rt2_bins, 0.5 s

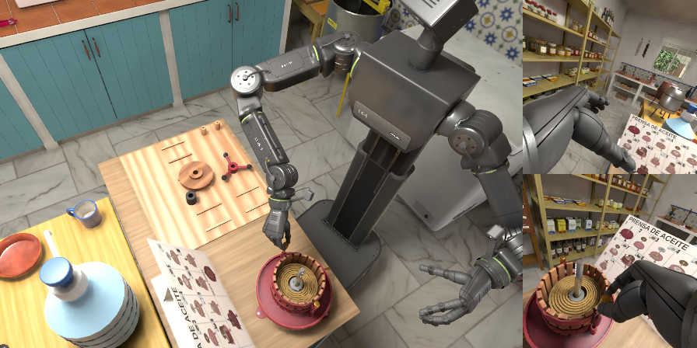R 515 32 1015, -10 41 -91, 96 28 2, 4, tips 13 27 104, 13 50 106, 6 38 53, -9 36 47, -18 35 43. L 486 345 1277, 49 -73 -49, -86 -49 -12, 81, tips 13 10 103, 18 -89 104, 3 -89 105, -11 -90 102, -24 -88 86. Base. Camera 907 260 1960, -44 -39 -81, -73 68 6

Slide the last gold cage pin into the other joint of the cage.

0 130 128 118 128 128 128 255 128 128 128 128 128 128 128 128 128 128 128 128 128 128 128 128 128 128 128 128 128 0 128 128 128 128 128 128 128 128 128 128 128 128 128 128 128 128 128 128
